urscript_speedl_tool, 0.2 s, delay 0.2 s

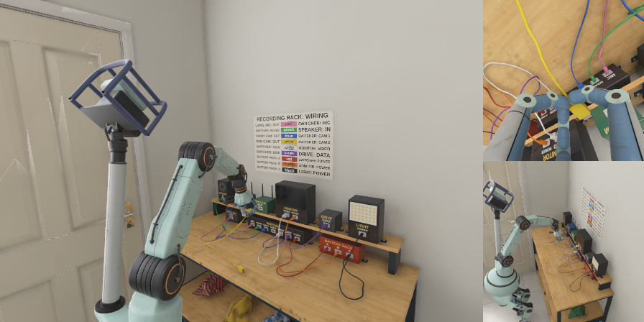R 14 466 1189, 20 95 23, 31 -28 91, 4, tips 0 1 132, 15 8 132, -11 6 132. Base. Camera 628, -1 15 99, 100 5 0

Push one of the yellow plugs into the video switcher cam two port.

speedl(in_tool([-0.077, 0.021, 0.199, 0.22, 0.06, 0.16]), a=5)
rq_move(255)
set_thumb([0.000, 0.000, 0.000])
set_index([0.000, 0.000, 0.000])
set_middle([0.000, 0.000, 0.000])
set_base([0.000, 0.000, 0.00])
